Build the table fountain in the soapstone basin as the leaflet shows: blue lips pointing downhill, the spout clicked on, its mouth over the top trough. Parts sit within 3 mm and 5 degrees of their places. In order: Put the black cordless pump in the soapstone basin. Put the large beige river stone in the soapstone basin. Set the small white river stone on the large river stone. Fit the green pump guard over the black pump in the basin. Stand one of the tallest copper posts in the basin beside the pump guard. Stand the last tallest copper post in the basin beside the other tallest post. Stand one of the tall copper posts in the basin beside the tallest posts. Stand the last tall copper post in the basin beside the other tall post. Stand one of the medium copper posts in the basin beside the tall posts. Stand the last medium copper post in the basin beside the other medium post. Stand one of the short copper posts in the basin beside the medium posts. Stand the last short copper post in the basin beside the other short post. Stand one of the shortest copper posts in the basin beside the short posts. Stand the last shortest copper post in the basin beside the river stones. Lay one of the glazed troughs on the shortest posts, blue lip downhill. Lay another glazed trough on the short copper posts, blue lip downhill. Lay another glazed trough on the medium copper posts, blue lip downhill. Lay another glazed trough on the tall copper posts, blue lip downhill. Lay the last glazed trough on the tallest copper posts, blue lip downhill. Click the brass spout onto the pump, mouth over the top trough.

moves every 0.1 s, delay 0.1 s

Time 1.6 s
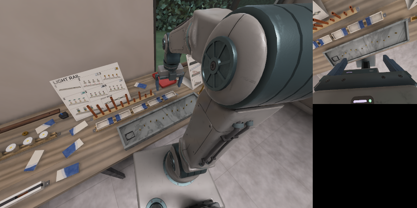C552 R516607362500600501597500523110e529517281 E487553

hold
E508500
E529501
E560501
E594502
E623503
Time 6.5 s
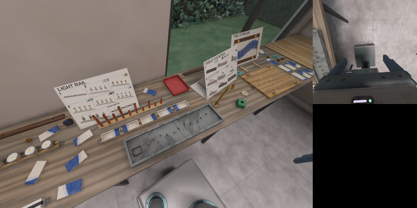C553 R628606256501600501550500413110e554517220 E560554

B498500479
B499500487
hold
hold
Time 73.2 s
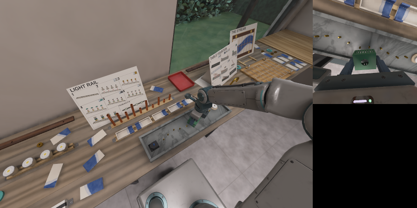C553 R557651331500600500564500577062e575535268 E560554

hold
R499500499 B500500500
R487499493500502500500
R472499485500505500500
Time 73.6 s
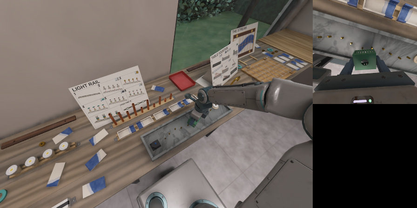C553 R556651331500600500564500577062e574534268 E560554

R459500478500507500500
R450500473500509500500
R444499470500510500500
R442499469500510500500
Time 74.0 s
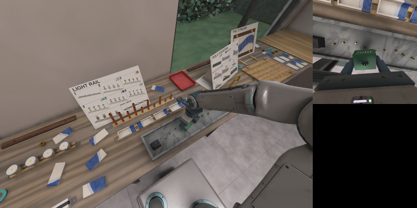C553 R541651323500600500571500570062e566531266 E560554

R443500469500510500500
R444500470500510500500
R446500471500509500500
R450500473500508501500
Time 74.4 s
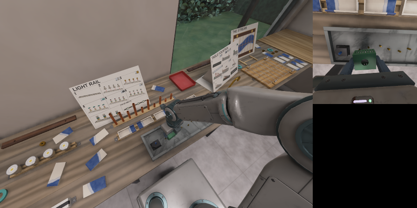C553 R514651308501600500582499558062e549527262 E560554

R461500479500507501500
R474500486499505500500
R488500493
R496500498
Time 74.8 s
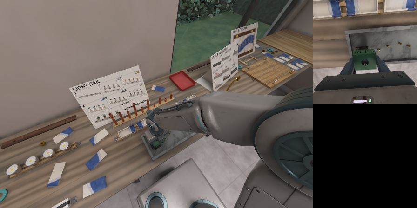C553 R500651301501600500586499551062e544527262 E560554

hold
hold
R500507500
R499514499
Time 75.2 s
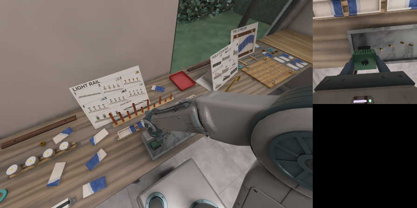C553 R499651300500600499586500550062e543527262 E560554

R499517499
R500517499
R501518499501500500500
R501518500
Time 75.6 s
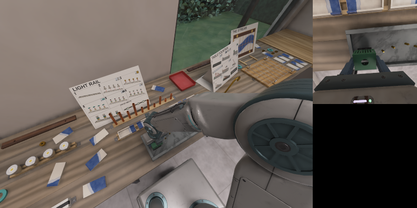C553 R499659300500600500586500550062e540531268 E560554

R500515500
R500513500
R500511499
R500510499
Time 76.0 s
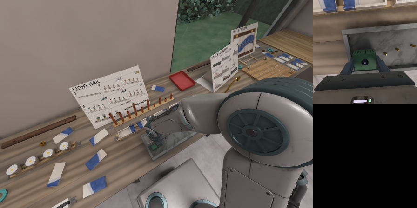C553 R499664300500600500586500550062e538533271 E560554

R500506500
hold
hold
R500501501500500499511
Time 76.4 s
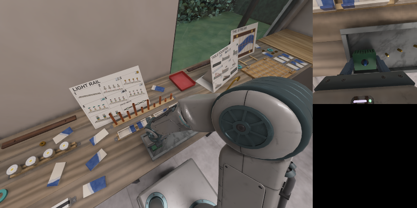C553 R499667300500600500586500550062e537535273 E560554

R500498501
R500488500
R498477501501499500496
R489472506501493500500
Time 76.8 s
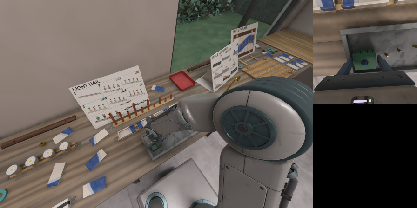C553 R499665300500600499586500550073e538534271 E560554

R476473514500484500492
R460478522499474500500
R450482527499467500493
R445485530500464500500
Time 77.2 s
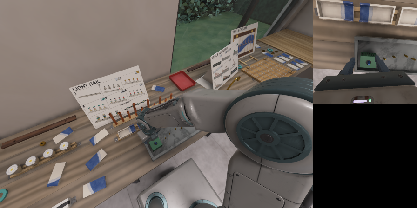C553 R489654305500600500573500568061e539533270 E560554

R445486531500463501492
R445486531500463501500
R444486531500463500492
R443486530501463500500
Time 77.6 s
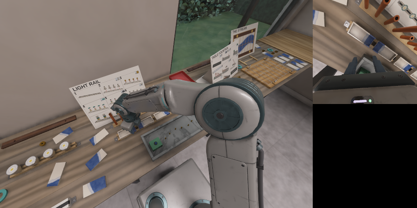C553 R466647318500600499528500596046e532544283 E560554

R444486530501463501494
R447486529500465501500
R451488527500468500497
R462491520501475500500
